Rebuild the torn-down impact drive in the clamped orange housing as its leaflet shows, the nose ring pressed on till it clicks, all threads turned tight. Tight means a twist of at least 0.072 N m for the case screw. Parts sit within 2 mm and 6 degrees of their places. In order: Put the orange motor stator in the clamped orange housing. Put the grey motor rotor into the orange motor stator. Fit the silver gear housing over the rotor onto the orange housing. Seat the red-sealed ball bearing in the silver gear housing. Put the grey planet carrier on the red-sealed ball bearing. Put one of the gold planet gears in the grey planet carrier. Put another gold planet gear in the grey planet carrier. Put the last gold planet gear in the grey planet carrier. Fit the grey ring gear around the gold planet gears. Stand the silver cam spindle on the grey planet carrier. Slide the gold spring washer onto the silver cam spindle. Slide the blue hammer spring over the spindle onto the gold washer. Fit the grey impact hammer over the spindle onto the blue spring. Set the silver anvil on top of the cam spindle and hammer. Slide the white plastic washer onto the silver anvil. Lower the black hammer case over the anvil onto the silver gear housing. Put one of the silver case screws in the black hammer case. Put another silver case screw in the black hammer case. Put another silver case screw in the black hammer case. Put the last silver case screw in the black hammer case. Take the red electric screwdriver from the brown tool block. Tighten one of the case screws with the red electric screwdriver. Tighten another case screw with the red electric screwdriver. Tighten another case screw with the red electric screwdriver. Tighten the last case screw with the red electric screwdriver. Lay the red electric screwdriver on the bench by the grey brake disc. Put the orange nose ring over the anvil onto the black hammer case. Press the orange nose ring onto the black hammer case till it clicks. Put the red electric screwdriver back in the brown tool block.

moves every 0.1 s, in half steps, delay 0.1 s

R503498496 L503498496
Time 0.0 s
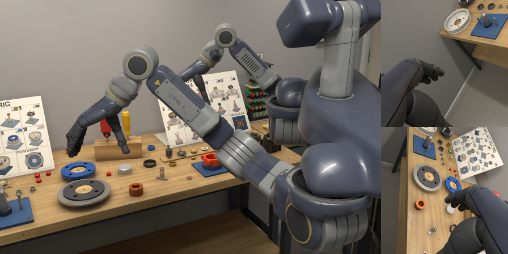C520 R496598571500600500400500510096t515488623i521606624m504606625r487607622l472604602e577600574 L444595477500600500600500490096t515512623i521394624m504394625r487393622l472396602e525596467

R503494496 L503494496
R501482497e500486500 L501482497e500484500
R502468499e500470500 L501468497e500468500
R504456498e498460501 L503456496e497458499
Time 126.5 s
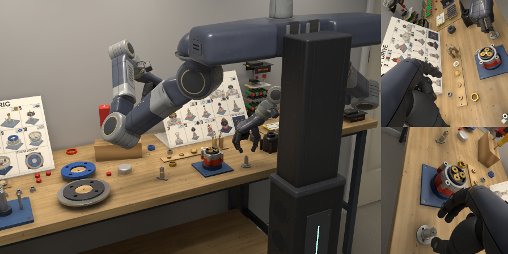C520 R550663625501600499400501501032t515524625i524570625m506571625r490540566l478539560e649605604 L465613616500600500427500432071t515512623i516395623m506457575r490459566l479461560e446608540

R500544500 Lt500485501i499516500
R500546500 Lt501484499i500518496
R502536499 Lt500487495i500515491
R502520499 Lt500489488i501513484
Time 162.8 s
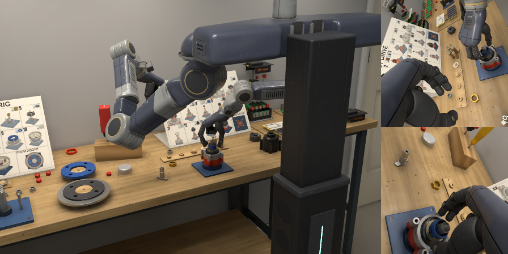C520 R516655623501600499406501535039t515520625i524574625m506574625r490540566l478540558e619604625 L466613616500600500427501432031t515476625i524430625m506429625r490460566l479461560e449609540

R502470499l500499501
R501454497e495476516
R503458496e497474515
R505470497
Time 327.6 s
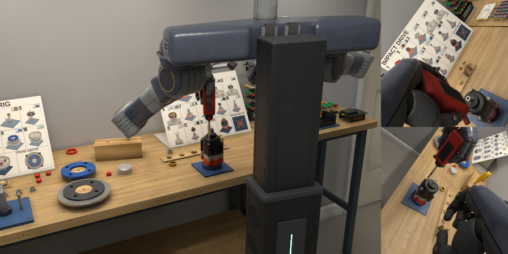C520 R564605645501600499406500466007t518531606i518563608m506544574r490540566l479539559e640577609 L514612614502600506489506401034t520480624i522430625m504432625r488437622l472434609e449609567

L497500499500484500500
L499496498500486500500
L500490496500492500500
L500482496
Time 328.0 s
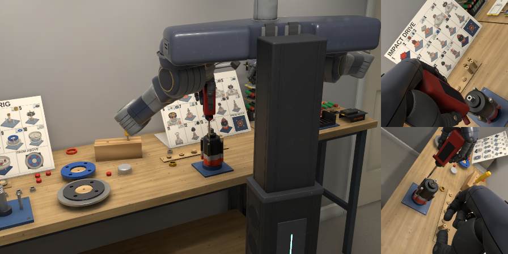C520 R564605646501600499406500466007t518531606i518563608m506544574r490540566l479539559e640577609 L514612614501600506498506400034t520480624i522430625m504432625r488437622l472434609e451608569

L504468498500502500500e494464526
L513458502500508500500e487446535
L526472511500518500500e497462527
L541492516500528500500e506486515
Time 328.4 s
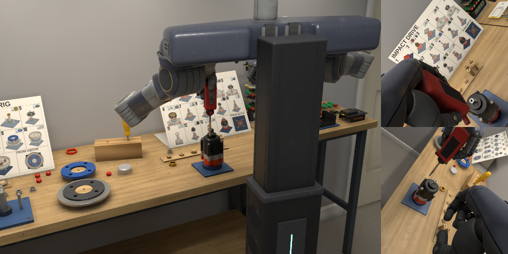C520 R564605646501600499406500466007t518531606i518563608m506544574r490540566l479539559e640577609 L515606615501600506497506400034t520480624i522430625m504432625r488437622l472434609e450601575

L546502518500532500500e510496510
L544504517500528500500
L529516511500520500500
L515524503502512499500
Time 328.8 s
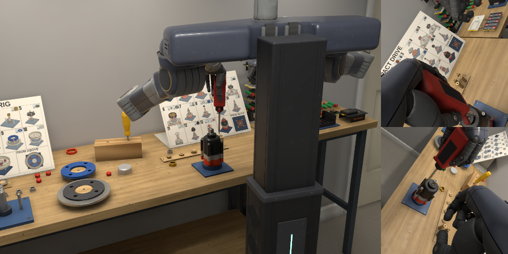C520 R564605646501600499406500466007t518531606i518563608m506544574r490540566l479539559e640577609 L524606619502600505476506403034t520480624i522430625m504431625r488437622l472434609e452599578

L504516498
hold
hold
hold
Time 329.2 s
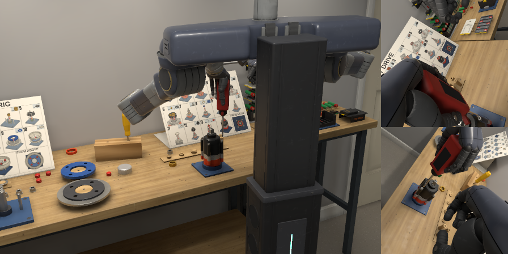C520 R564605646501600499406500466007t518531606i518563608m506544574r490540566l479539559e640577609 L526610620502600506471506405034t520480624i522430625m504432625r488437622l472434609e452602576

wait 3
L498498496
hold
hold
L498496496
hold
L496500497
L495508498498500501500
